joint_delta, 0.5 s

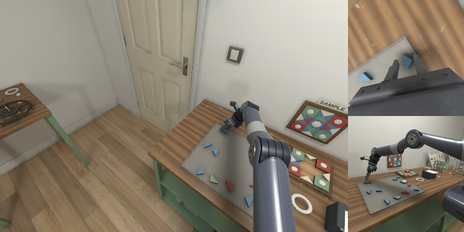R joints -25 85 16 20 64 -57, 705 379 56, 11 39 -91, 97 -25 1, 40. Torso joints 541. Base. Camera 5 208 771, 55 46 -70, 65 -76 0

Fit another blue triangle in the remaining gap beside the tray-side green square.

R502520485500495501500 B500500500
